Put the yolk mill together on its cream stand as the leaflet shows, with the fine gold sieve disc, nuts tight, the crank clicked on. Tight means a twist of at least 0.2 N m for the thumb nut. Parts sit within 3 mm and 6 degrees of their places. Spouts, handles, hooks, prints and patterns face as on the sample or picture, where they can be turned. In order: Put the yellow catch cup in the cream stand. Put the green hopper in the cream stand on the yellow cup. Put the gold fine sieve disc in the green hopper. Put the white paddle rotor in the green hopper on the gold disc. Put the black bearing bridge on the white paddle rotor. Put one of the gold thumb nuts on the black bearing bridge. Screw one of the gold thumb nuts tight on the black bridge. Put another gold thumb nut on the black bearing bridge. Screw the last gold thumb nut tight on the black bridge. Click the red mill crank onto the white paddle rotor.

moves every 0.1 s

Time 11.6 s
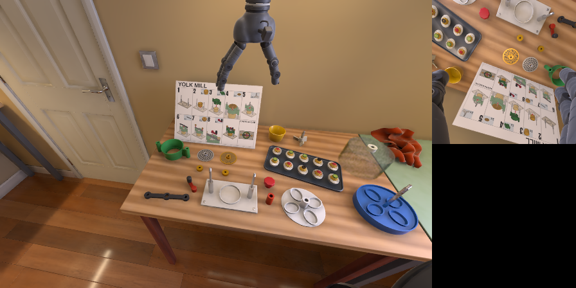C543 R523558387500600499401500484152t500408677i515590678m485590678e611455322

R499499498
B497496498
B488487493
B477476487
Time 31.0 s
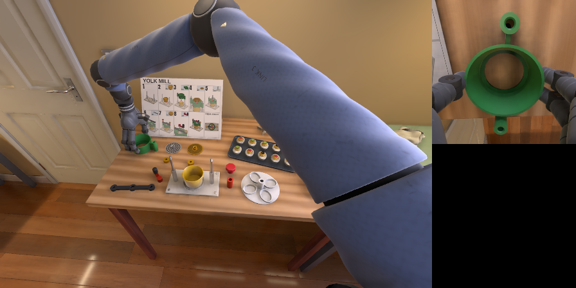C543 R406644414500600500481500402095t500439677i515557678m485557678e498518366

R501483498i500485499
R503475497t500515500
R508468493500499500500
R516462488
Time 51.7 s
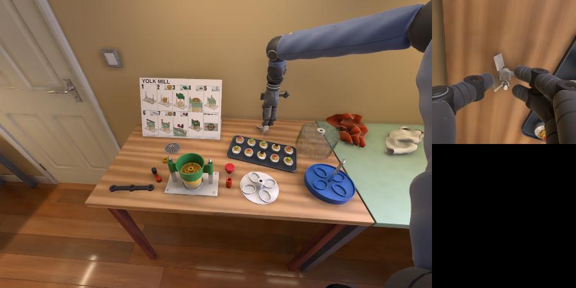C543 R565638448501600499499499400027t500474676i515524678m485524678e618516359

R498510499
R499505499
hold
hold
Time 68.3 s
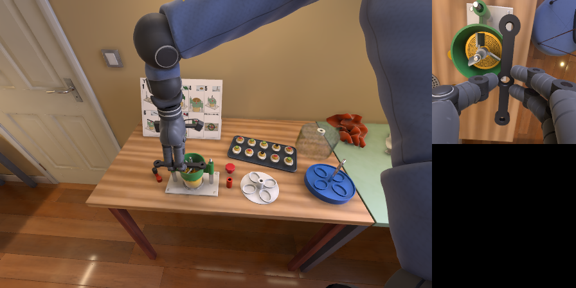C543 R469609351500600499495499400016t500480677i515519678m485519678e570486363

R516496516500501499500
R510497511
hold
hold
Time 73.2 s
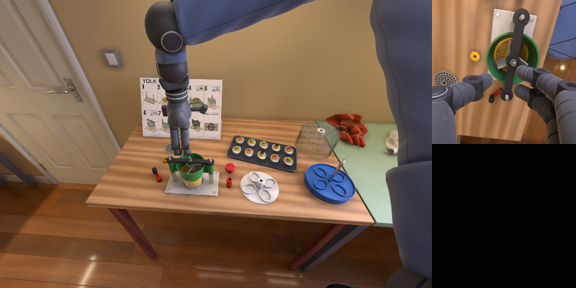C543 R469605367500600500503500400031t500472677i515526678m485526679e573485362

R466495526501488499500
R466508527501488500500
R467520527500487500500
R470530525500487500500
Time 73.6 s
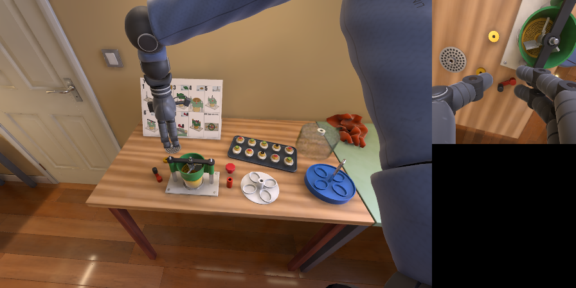C543 R455610379501600499521498402031t500472677i515526678m485526679e559487365

R472535522501487500500e466520511
R476536519501487500500e469521510
R478534516501488501500e473521509
R482530513501490501500
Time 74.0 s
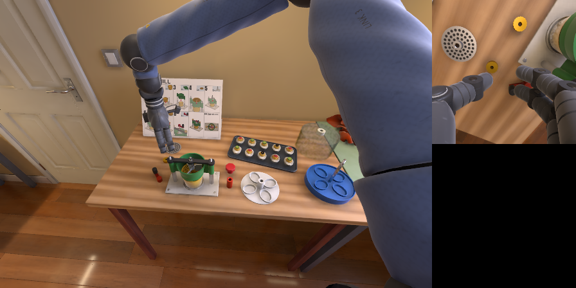C543 R445625387501600498539498408031t500472677i515526678m485526679e545495369

R485526511501492501500
R488522509501493500500
R490518507501494500500
R493512504501496500500
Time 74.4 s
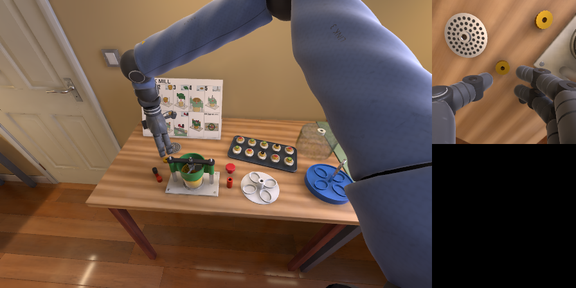C543 R441634391501600499548498412031t500472677i515526678m485526679e537501371

R496504501
hold
hold
hold
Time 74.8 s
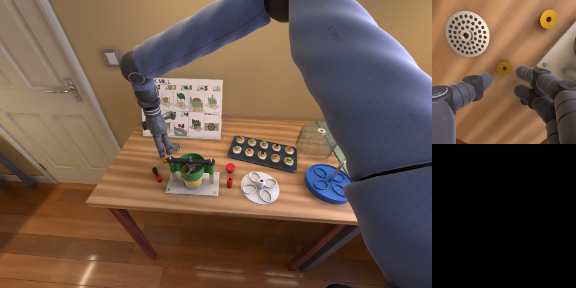C543 R440635391501600499548499412031t500472677i515526678m485526679e536502371

R499511499501500501500t500498500i500502500m500502500
R499523499
R500528499
R500526499
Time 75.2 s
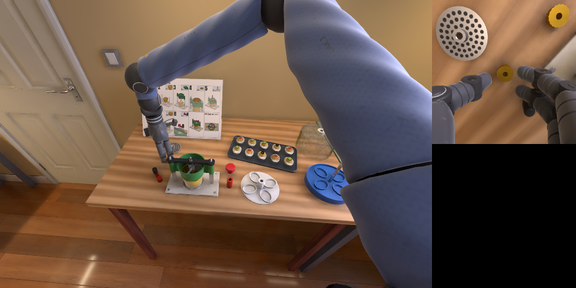C543 R440644392500600500548500412035t500471677i515528678m485528679e536507373

R500521498
R499515498e497510503
R499507499
hold
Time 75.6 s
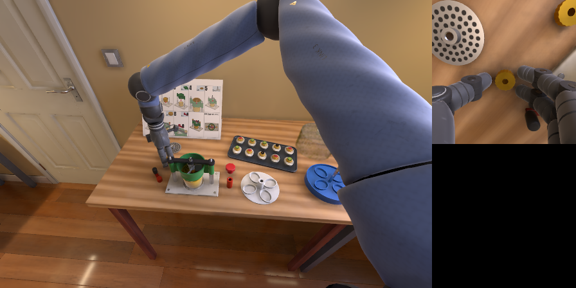C543 R440650391500600500548500412035t500471677i515528678m485528679e534511374

hold
hold
Rt500506500i500494500m500494500
hold
Rt500506500i500494500m500494500
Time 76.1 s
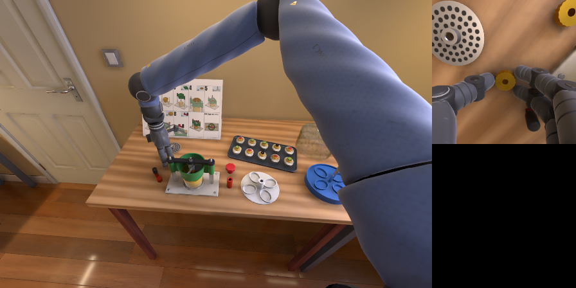C543 R440650391500600500548500412025t500476677i515523678m485523679e534511374

Rt500506500i500494500m500494500
Rt500506500i500494500m500494500
Rt500501500i500499500m500493500
Rt500504498i500497498m500497498
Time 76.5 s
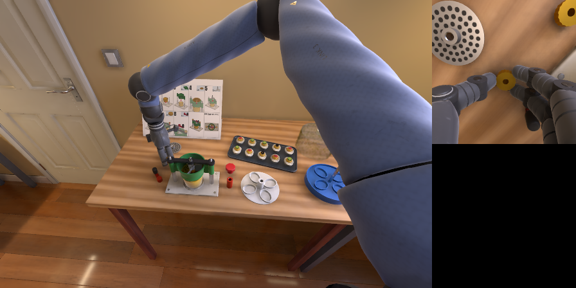C543 R440650391500600500548500412020t500477678i515521679m485519679e534511374

Rt500508496i500494497m500495497
Rt500509497i500494498
Rm500494498
R499496498
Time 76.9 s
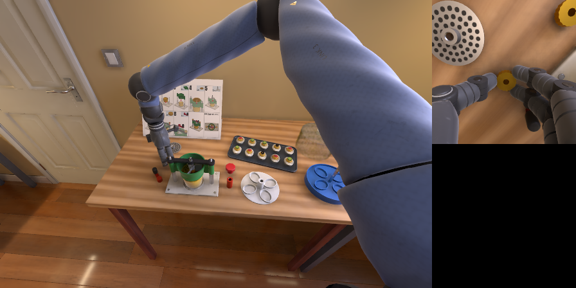C543 R440650391500600500548500412018t500479677i515520678m485520678e535511374

R499491498
R500483498500498500500
R500475498500496500500
R501466494500493500500
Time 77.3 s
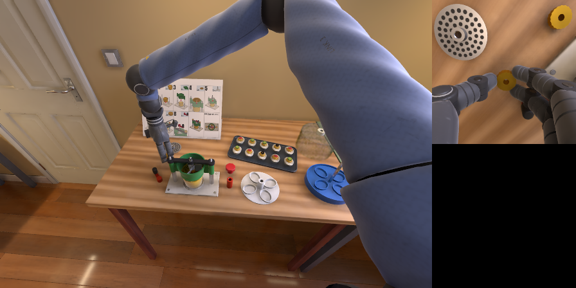C543 R441642391500600500552500415018t500479677i515520678m485520678e536507373

R502459488500491500500
R504454483500490500500e509468487
R506453479499489500500t500509497i500493498m500493498e511465485
R508454474499489499500t500510496i500492497
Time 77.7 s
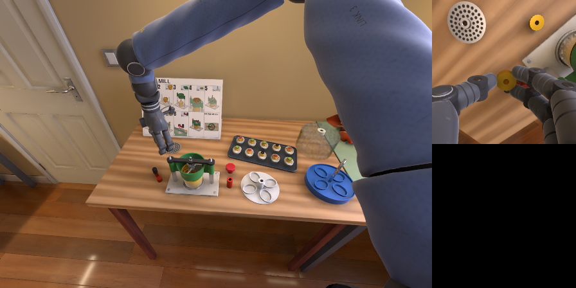C543 R443623383500600500564500424018t500479677i515520678m485520678e541493368

R510458469499489499500m500492497
R511465466499489500500
R513473465499490500500
R513482466499491499500
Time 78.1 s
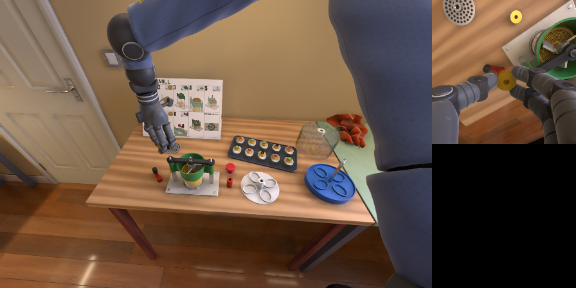C543 R448610370499600500575500434018t500480676i515520678m485519678e548482362

R511490468499492499500e509489493
R509495472499494499500
R507499477500495500500
R505500484500497500500
